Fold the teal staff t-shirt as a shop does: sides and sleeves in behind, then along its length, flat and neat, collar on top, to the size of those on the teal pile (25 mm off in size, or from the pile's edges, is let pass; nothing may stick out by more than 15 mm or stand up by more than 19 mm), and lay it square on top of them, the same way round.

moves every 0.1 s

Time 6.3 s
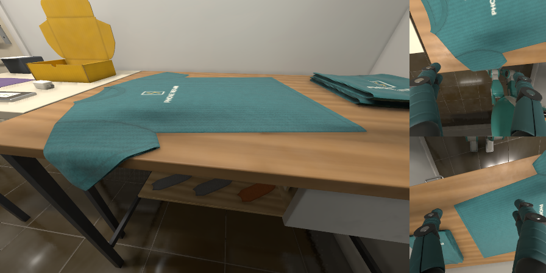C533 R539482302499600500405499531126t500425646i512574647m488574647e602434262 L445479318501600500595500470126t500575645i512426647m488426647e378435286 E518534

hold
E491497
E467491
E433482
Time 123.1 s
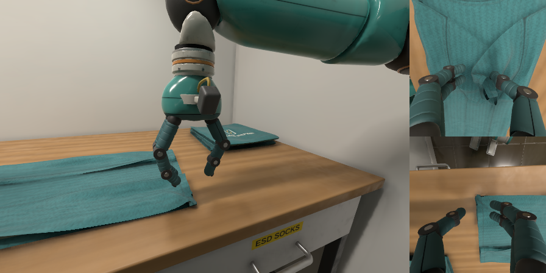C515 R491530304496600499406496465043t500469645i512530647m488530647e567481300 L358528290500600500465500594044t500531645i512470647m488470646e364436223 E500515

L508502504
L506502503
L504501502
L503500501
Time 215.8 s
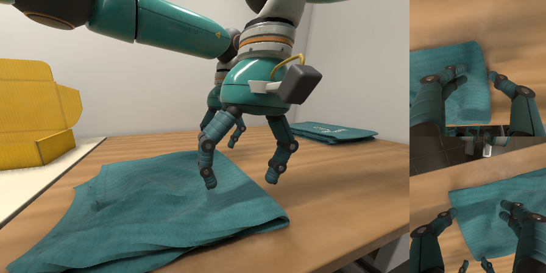C515 R510527297490600499401490486076t500455646i512548646m488547646e590455293 L508529344495600499599505511037t500528645i512473646m488473646e451467300 E500515

R508502506t500505500i500495500m500495500
R509503506500500501500t500506500i500495500m500495500 L500501500500500502500
R509503506500500502500t500504500i500495500m500495500 L500501500500500502500
R508503507500501502500t500504500i500495500m500495500 L500501499500500502500
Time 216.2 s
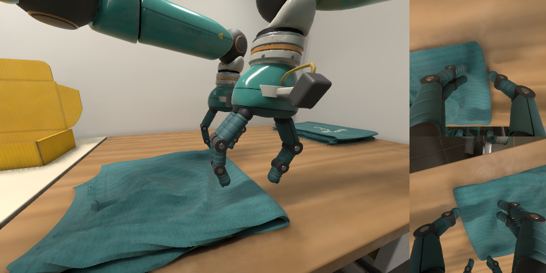C515 R514528299488599499402488486064t500461646i512542646m488542646e594456291 L508530344493600499599507511037t500528645i512473646m488473646e452467300 E500515

R508503507t500505500i500495500m500495500 L500500500500500502500
R508504506500501501500t500505500i500495500m500495500 L500501500499500502500
R508504506t500505500i500495500m500495500 L500501500499500502500
R507504506499501501500t500505500i500495500m500495500 L500501499500500502500
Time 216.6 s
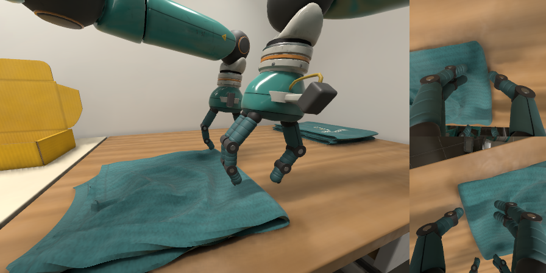C515 R518530302487599499402487488054t500466646i512537646m488536647e598457289 L508530344490599498599510511037t500528645i512473646m488473646e455467300 E500515

R507503505t500504500i500495500m500495500 L499500500500500503500
R506503504500500501500t500504500i500495500m500495500 L499501500
R505503504i500495500m500495500 L500501500500500502500
R504502503500500501500t500502500i500495500m500495500 L500501500500500502500
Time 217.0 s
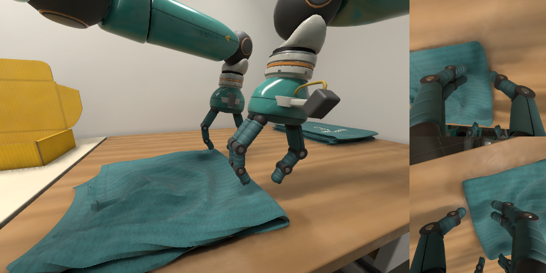C515 R520531304485599498402485488044t500470646i512531647m488531647e600458288 L508530344486599498598514511037t500528645i512473646m488473646e457467299 E500515

R502501502t500502499i500499500m500499500
R501501501t500508498i500496499m500496499 L500500500500500501500
Rt500502500i500499500m500499500
Rt500505499i500496499m500496499
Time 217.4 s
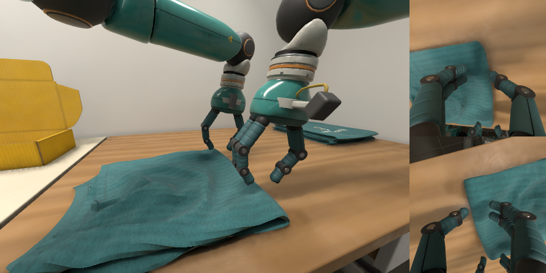C515 R521532305485599498402485488035t500476645i512528646m488528646e601459287 L508530344485599498598515511037t500528645i512473646m488473646e458467299 E500515

Rt500496501i500499501m500499501
hold
hold
R500501500 L500502500
R500503500t500499500i500501500m500501500 L500503500t500501500i500499500m500499500
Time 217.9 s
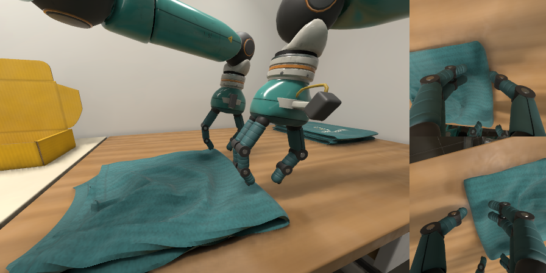C515 R521532305485599498402485488038t500472646i512527647m488527647e601459287 L508530344485599498598515511037t500528645i512473646m488473646e458467299 E500515

R500506500 L501506500
R500508501500501499500t500499500m500502500 L501508500500500499500i500498500m500498500
R501510500t500499500 L500510500t500501500
R501510500t500498500i500501500e497503502 L500510500500500499500t500501500
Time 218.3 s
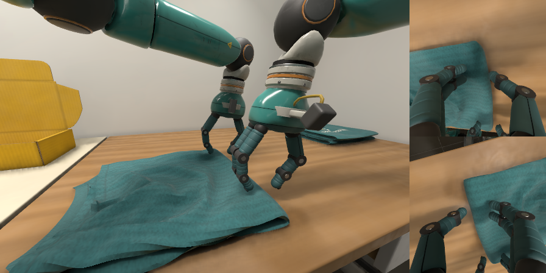C515 R521535305486599498402485489040t500471646i512528647m488528647e600460288 L508534344486599498598514511040t500529645i512472646m488472646e458469299 E500515

R500510500t500499500e497501502 L501509500
R500509500500500499500t500499500i500502500m500501500e498503502 L500509500t500501500i500499500m500499500
R500508500e497504502 L500508501500500499500t500501500
R500509500t500499500 L500509500500500499500t500501500
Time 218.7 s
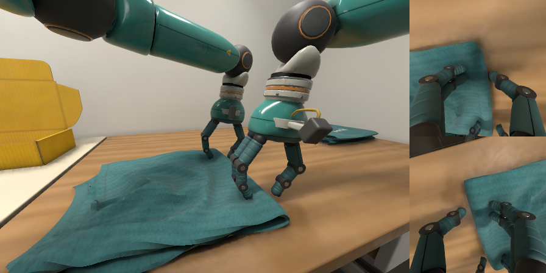C515 R521539305487599498402486489042t500470646i512529647m488529647e599461289 L508537344487599498598513511042t500530645i512471646m488471646e458471299 E500515

R500507500 L500507500t500501500
R500506500 L500505500
R500504500501500499500 L501504500
R500504500i500501500m500501500
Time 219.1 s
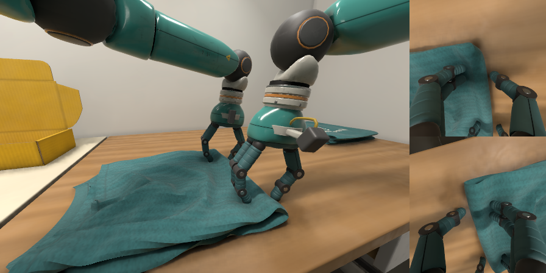C515 R521541305487599499402487489043t500469645i512529647m488529647e599462289 L508540344487599498598513511043t500531645i512471646m488471646e458472299 E500515

Li500499501m500499501
Ri500501500m500502500 L500502500
L500502500500500499500
Rt500499500i500501500m500502500
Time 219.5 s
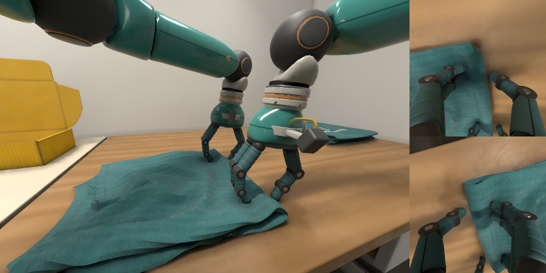C515 R521541305487599499401487489043t500470645i512530646m488529646e599462289 L508540344487599499599513511043t500531645i512470647m488470647e458472299 E500515

hold
Rm500502500
Lm500499500
Rt500499501
Ri500501501
hold
Rt500501500i500499500m500499500 Lt500498500i500502500m500502500
R499503500t500506499i500496500m500496500 L499502500t500494499i500505499m500505499
R498503500t500512497i500491498m500491498 L498502500t500499500i500501500m500501500
Rt500519494i500486497m500486497 L498502500t500493498i500506499m500506499
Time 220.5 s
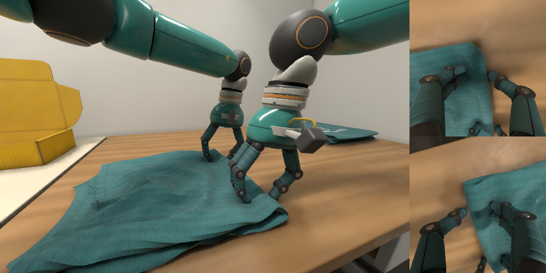C515 R521541305487599499401487489035t500474645i512527646m488527646e599463290 L508540344487599499599513511038t500527645i512472646m488472646e457472299 E500515

R499502500t500517495i500485497m500486497 L498501500t500498501i500502501m500502501
R499502500t500510497i500489498 L498501500t500495499i500503500m500503500
R499502500t500506499i500491499m500492499 L498502500t500486496i500511497m500511497
R499501500t500501501i500495500m500495500 L498502500t500476490i500519494m500519494
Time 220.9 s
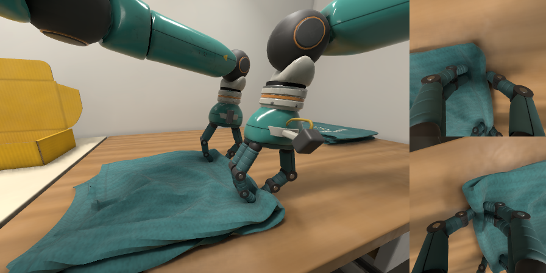C515 R520541305487599499402487489010t500489641i512516644m488516644e598463290 L507539344487599499599513511028t500521644i512476646m488476646e456472299 E500515

R499501500t500500502i500497501m500497501 L498501500t500476489i500521493m500520493
Rt500498502i500499501m500499501 L499501500t500484494i500516496m500515496
R499502500t500500501i500498500m500499500 L499501500t500491498i500511498m500510498
R498502500t500499501i500499500m500499500 L498501500t500494499i500508499m500508499
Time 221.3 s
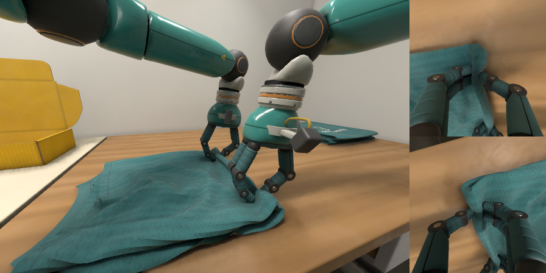C515 R519541305487599499401487489011t500487643i512515645m488515645e597463290 L506539344487599499599513511005t500508640i512486644m488486644e455472300 E500515

R498502500t500503500i500497500m500497500 L498501500t500493498i500509498m500509498
R498502500t500505499i500496500m500496500 L498501500t500493498i500508498
R498501500t500510496i500492498m500492498 L497501500i500509497
R498501500t500513495i500490497m500490497
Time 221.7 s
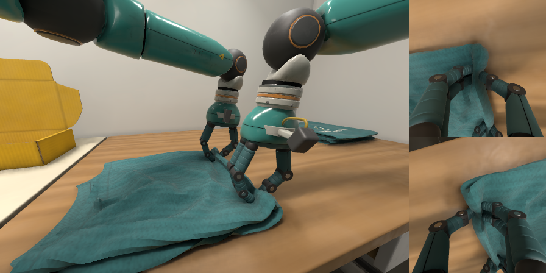C515 R518541305487599499401487489008t500488643i512513645m488513645e597463291 L505539344488599499599513511005t500509642i512487645m488487645e453472300 E500515

R498502500t500520490i500485494m500484494 L497502500t500484492i500515494m500515494
R498502500t500522488i500483492m500482492 L497502500t500480489i500518492m500518492
R498501499t500522487i500483492m500482492 L497501500m500518492
R498501499m500482492 L497501500i500518492m500519492
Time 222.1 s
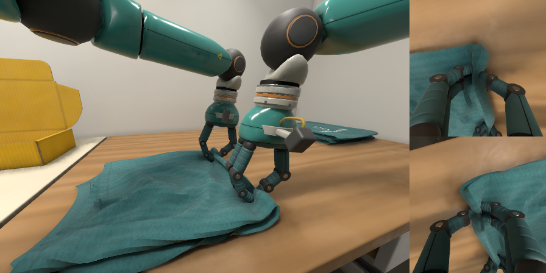C515 R518541305487599499401487489004t500490643i512510644m488512644e596463291 L505539344488599499599512511004t500509642i512487645m488487645e452472300 E500515

R498501499
Rt500522488
R499501500 Lt500480489
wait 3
R499500499 L498500500
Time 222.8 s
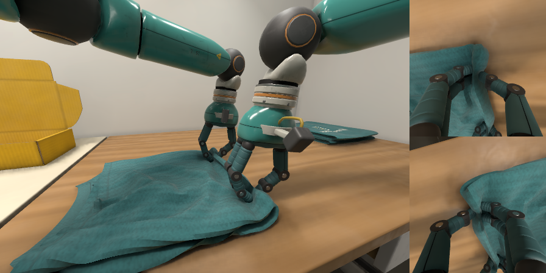C515 R517541305487599499401487489004t500490643i512510644m488512644e596463291 L504539344488599499599512511004t500509642i512487645m488488645e452471300 E500515

R497497499 L496497500
R495493498500500499500 L495493499500500499500
R494489498500500498500m500482492 L494489499
R492485497500500498500 L493485498500500498500
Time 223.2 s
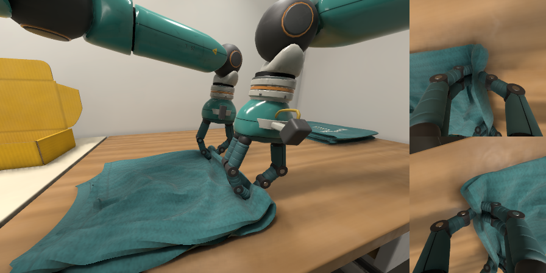C515 R515538304489599499401489489004t500490643i512511644m488511644e594461292 L503536343488599499599512511004t500508642i512487645m488487645e449470301 E500515

R491482496500500498500 L492482497500500497500i500519492
R490480496500500497500 L491479497500500497500
R489478496500500497500 L489478497500500497500
R489477496500500497500e485483504 L489477497500500497500
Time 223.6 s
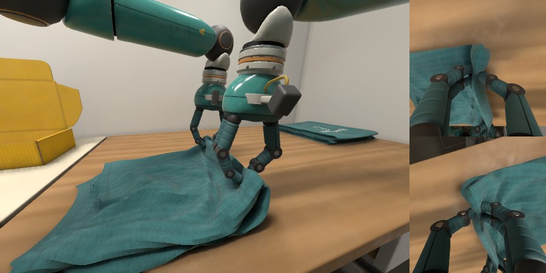C515 R511529302492600499401492489004t500490643i512511644m488511644e589457294 L499527342493600499599507511004t500509642i512488645m488488645e440465301 E500515

R489477496500500497500i500483492 L489477497500500497500
R489477496500500496500 L488477496500500497500m500519491
R488478496500500496500 L488478496500500497500
R488477496500500497500 L488477497500500497500
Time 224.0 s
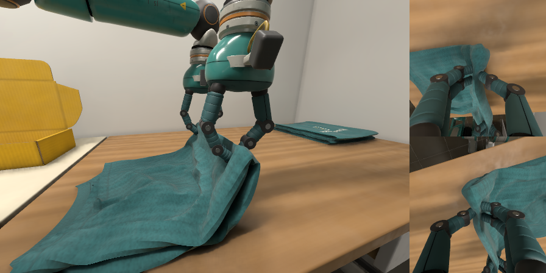C515 R506519301497600500401497489004t500490643i512510644m488511644e582450296 L494517340497600500599503511004t500509642i512488645m488488645e432460301 E500515

R489477496500500497500 L488477497500500496500
R489478497501500496500 L489478497500500496500
R489480497501500496500 L489480498500500497500
R490482497500500497500t500523487 L491482498500500497500
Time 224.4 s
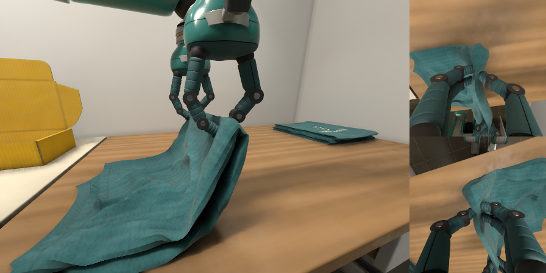C515 R501509299503600501401503489004t500490643i512510644m488511644e575444296 L489508339503600500599497511004t500509642i512488645m488488645e424456299 E500515

R492485498500500498500 L492485498
R495490498500500498500 L495489499500500499500t500479488
R498494499 L497493500500500499500
R499497500
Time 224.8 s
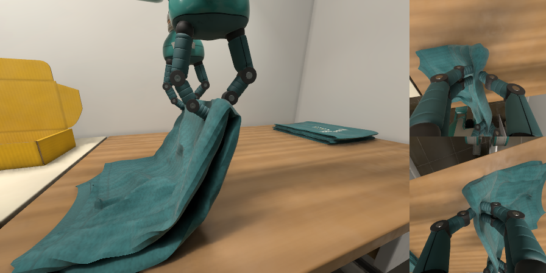C515 R499504299505600501401505489004t500490643i512510644m488511644e571441296 L486502339505600501599495511004t500509642i512488645m488488645e421454298 E500515

L499500500
hold
hold
L500500500
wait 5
R499499499 L499499500
R498497499e497493498 L498497500500500499500
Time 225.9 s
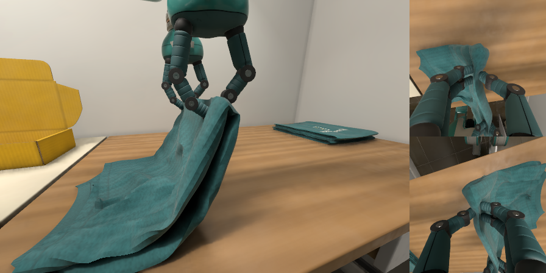C515 R499504298505600500401505489004t500490643i512510644m488511644e570441296 L486502338505600500599495511004t500509642i512488645m488488645e420454298 E500515

R496494499500500499500e495494499 L497494500
R495492499e493494499 L495492499500500499500
R493490499500500498500e492493499 L493489499500500498500
R492487498 L492486499
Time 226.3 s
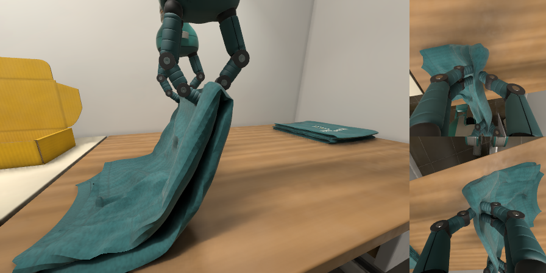C515 R496499298507600501401507489004t500490643i512510644m488511644e567437296 L484497338508600500599492511004t500509642i512488645m488488645e418452297 E500515

R491484497500500497500 L491484498500500498500
R490482498501500497500 L489482498501500497500
R488481498501500497500 L487481498501500497500
R487480497500500497500 L487480497500500497500
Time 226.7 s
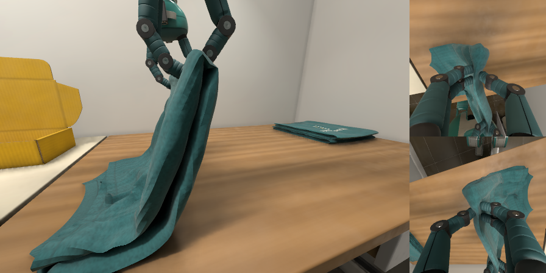C515 R491491297511599501401511489004t500490643i512510644m488511644e561433295 L479490337511599502599488511004t500509642i512488645m488488645e413449295 E500515

R486478496500500497500 L487479497500500497500
R486478497500500496500 L486478498500500496500
R485478497500500496500 L485477498500500496500
R484477497501499496500 L484477498500500496500
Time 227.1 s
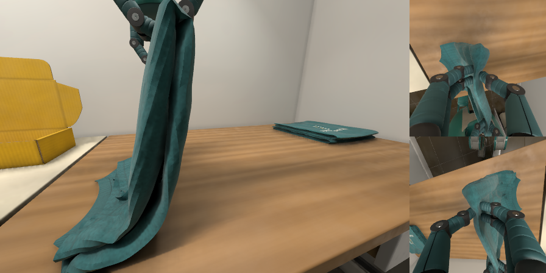C515 R485481296517599501402517489004t500489643i512510644m488510644e551428293 L473480336517599502598483511004t500509642i512488645m488488645e407446292 E500515

R484477497501499496500e476483489 L484476498500500496500
R484477497500500496500e475480486 L483477498500500496500
R484477498500500496500e475480484 L483477498501499496500
R484478499501499496500e475486485 L482478499501499496500
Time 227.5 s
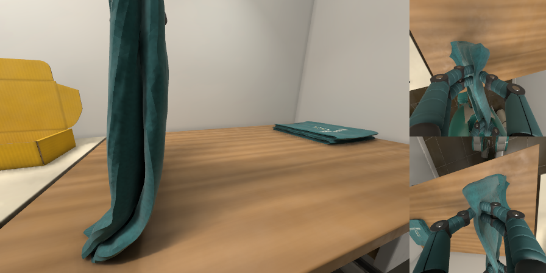C515 R478472295523597502403523488004t500489643i512510644m488510644e541421287 L465470335523597503597477512004t500509642i512488645m488488645e401444288 E500515

R485477499501498496500e475489486 L483477499500499496500
R486478500501498495500 L483478499500498496500
R487479502501497495500 L484478501501497495500
R489481504501497495500 L485481503501497495500
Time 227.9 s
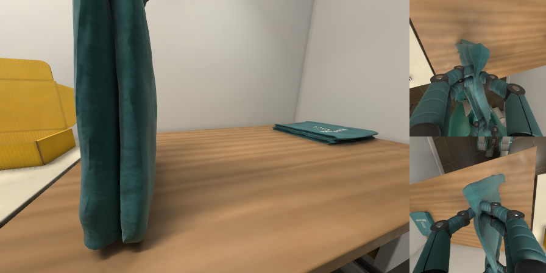C515 R472463296529596505406530485004t500489643i512510644m488510644e530418281 L458461335530595505594470515004t500509642i512488645m488488645e396441285 E500515

R491481505501497495500e476493484 L486482505501497495500
R493483507501497494500i500483493e476489478 L488483506501496494500
R496485510501495493500e476488475 L489484507501495493500
R498487512501493493500e478489474 L489486509501494493500
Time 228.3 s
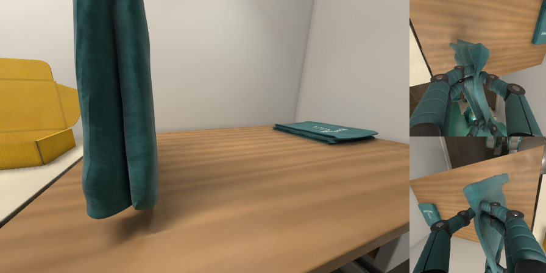C515 R470455300538592508410538479003t500490643i512510644m488510644e519414272 L453454338538592508590461520004t500510643i512489645m488488645e394440282 E500515

R502488515502492493500m500483492e482492478 L491488510502492493500t500478488
R505489518503490492500i500483492e485496482 L493490511503490492500
R508491520503488492500e490498489 L493491512503488491500
R509492521503488491500 L494492512503487491500m500519491
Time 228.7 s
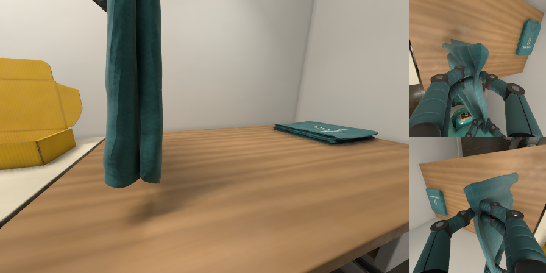C515 R473450308546587518419549467003t500489643i512509644m488510644e513412265 L450449343547586518580450532004t500510643i512489645m488488645e390440280 E500515

R511493523504487491500 L496493512504487492500
R512495524505487492500 L497494512504487492500
R514496525505488493500 L499495513504488492500i500518491
R514496525504488493500 L500496513504488493500
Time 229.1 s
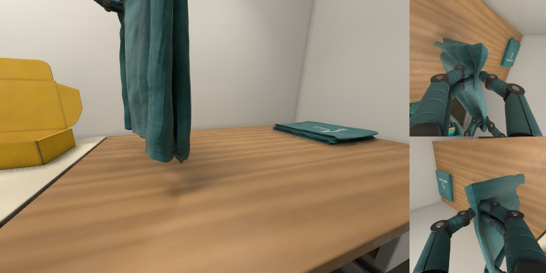C515 R478448319551580533433561457003t500489643i512509644m488510644e514411266 L449446349552579533567439543004t500510643i512489645m488488645e386442277 E500515

R513496525504489494500e509494501 L502497513504489494500
R512497524504490494500 L503497514504490495500t500477487i500518492
R512497524504491495500 L504497514504491495500
R512498524504491496500 L504498513504491495500
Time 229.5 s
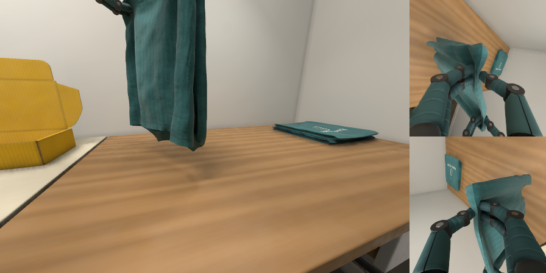C515 R483447330552573545445568452003t500489643i512509644m488510644e518410267 L451445355552573545555431548004t500510643i512489645m488488645e385442276 E500515

R513498523505491496500m500483493 L505498513505491495500e498498498
R513498523505491496500 L506498513505492496500
R513498523504492496500 L506497512504492496500
R513499523504492496500 L507500512504491496500
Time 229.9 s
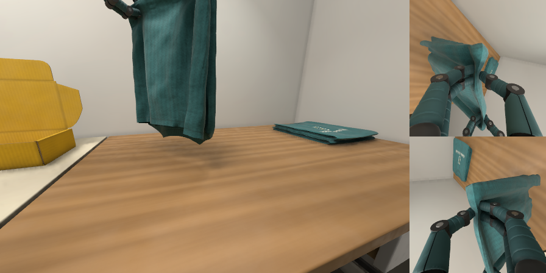C515 R489446340549567556456575450003t500489643i512509644m488510644e524408270 L453444361549567556544425550004t500510643i512489645m488488645e385442276 E500515

R513499523504491496500t500524486 L507500512504491496500
R513499522504492497500e519500509 L507499512504492497500
R513500522504492497500e521503512 L508499512504492497500
R513500522504492497500e522505514 L509500512505492497500
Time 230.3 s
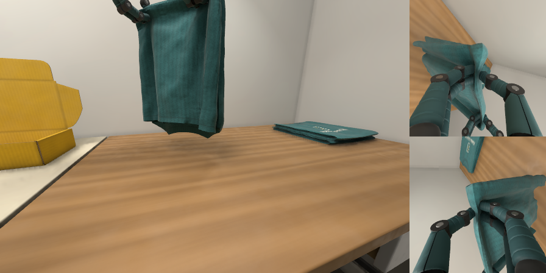C515 R494445350545561566466579449003t500489643i512509644m488510644e532408273 L456444367545561566534420550004t500510643i512489645m488488645e386443277 E500515

R513500522504492497500e522506514 L509500512505492497500
R513500522505492498500e522506513 L509500511504493497500
R513501522505492498500e521506511 L509500511504493497500
R513500522504493498500e520507510 L510500511505492498500
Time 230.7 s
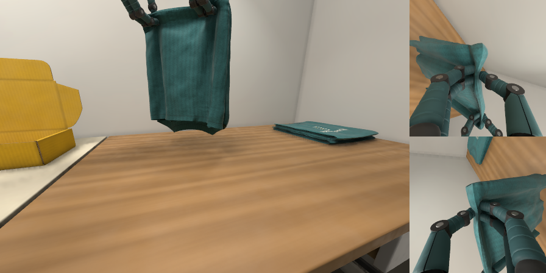C515 R500445360539555574475584451003t500489643i512509644m488510644e542411279 L460444372539554574525416548004t500510643i512489645m488488645e389443279 E500515

R513500522504493498500e520508510 L511500512505492498500
R513500523505492498500e520507509 L511500512504492498500
R513501523505492498500e519505506 L510500512504493498500
R513500522505492498500 L511500511505493498500
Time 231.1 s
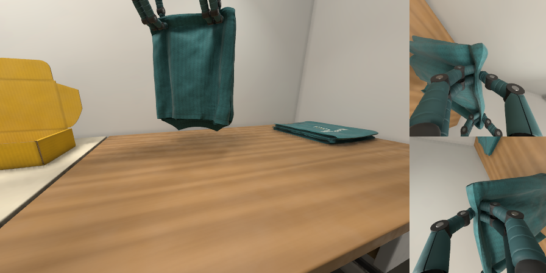C515 R505445371531548582483587455003t500490643i512509644m488509644e550414283 L465444378532548582517412545004t500510643i512489645m488488645e393443283 E500515

R513500522505493498500 L511501511505492498500
R513501522505493499500 L511500512505492498500
R513501522504493499500 L512500512505493498500
R513500523504493498500 L512500512505493499500
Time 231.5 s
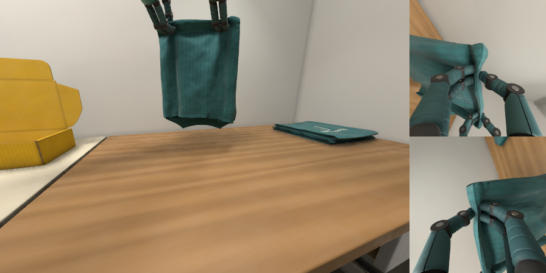C515 R511446381523542588489591459003t500490643i512509644m488509644e557416285 L470444383523542588510409540004t500509643i512489645m488488645e399443287 E500515

R513500523505492499500 L512500512505493499500
R513500523505492499500 L512500512505493499500
R513500523505493499500 L513501512505493499500
R512500523505493499500e511506503 L513500513505493499500
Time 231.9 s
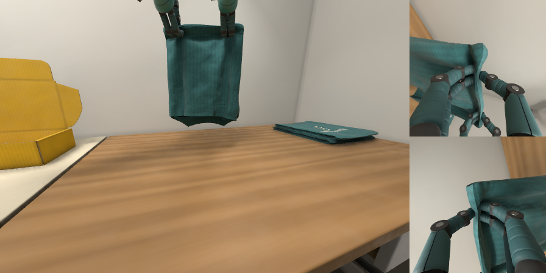C515 R516446391514536592495593465003t500490643i512509644m488509644e564420287 L475444389514535593505406535004t500510643i512489645m488488645e407444291 E500515

R512501522505493500500 L512500513505493499500
R512499522505493500500 L513500512504493499500
R512501522504494500500 L513501512504493500500
R511500521504494500500 L513500512505494500500
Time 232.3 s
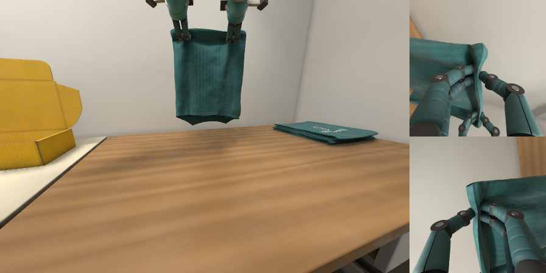C515 R521446401505530595498595470003t500490643i512509644m488509644e568424289 L480444394504529596501404529004t500510643i512489645m488488645e417445295 E500515

R510500520504494500500 L512500512504494500500
R510499520504494500500 L511500511504494500500
R510499519504494500500 L511500510504495500500
R509500517504495500500 L511500510504495500500
